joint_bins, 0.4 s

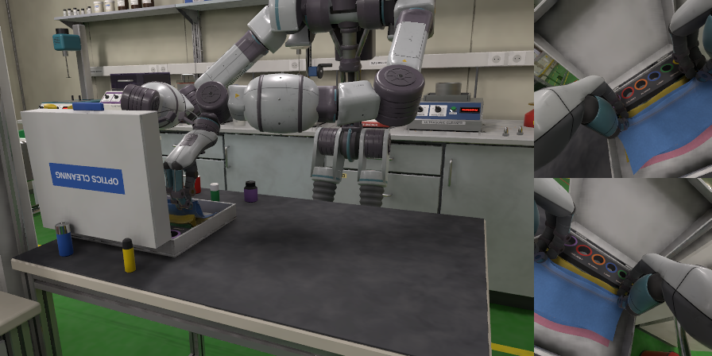R joints 31 46 -22 98 35 -64 24, 705 -393 78, 1 0 -100, 100 -1 1, 0, tips 22 53 151, 30 72 154, 6 67 152. L joints 67 6 -78 82 21 -80 74, 705 -206 76, 0 0 -100, -100 1 0, 0, tips 22 -52 151, 29 -70 154, 6 -68 152. Torso joints 552. Base. Camera 1510 387 377, -88 -41 -25, -42 91 -3

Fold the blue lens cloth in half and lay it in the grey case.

132 124 126 120 127 131 125 0 128 128 128 128 128 128 128 128 128 128 126 129 120 128 133 126 0 128 128 128 128 128 128 128 128 128 128 128 128 128
